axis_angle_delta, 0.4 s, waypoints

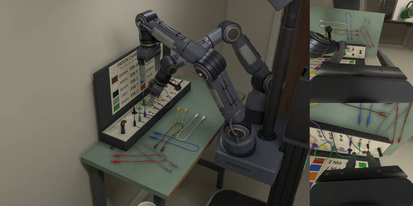R 516 151 196, 37 11 -92, -31 95 -1, 32. L 435 282 433, -7 -1 -100, 1 100 -1, 100. Base. Camera -248 1397 1110, 43 -73 -53, -86 -51 0

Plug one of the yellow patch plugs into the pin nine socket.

right position: -2.0 -6.4 -1.9; rotation: -0.30 0.58 0.76 28.5
left position: 0.0 0.0 0.0; rotation: 0.98 0.16 0.11 0.1
base: 0.0 0.0 0.0
